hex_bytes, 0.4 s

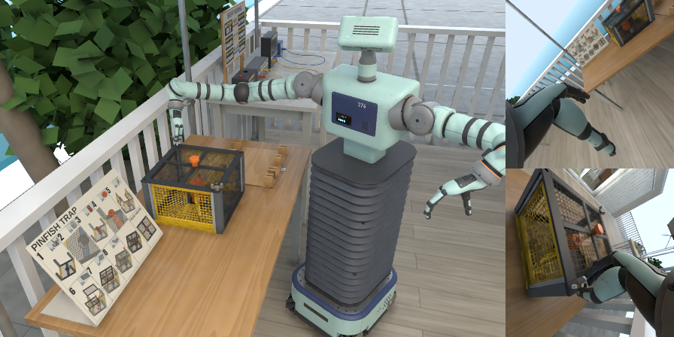R -327 757 1514, -22 97 -5, 25 1 -97, 11, tips 13 26 105, 20 49 105, 6 50 105. L 465 610 796, 0 100 0, 100 0 1, 81, tips 13 10 103, 18 -89 104, 3 -90 105. Base. Camera 972, -1 52 86, 100 2 0

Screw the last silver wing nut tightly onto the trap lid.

8398048957E1802807FFF800800800800800800800800800800800800800800800000800800800800800800800800800800800800
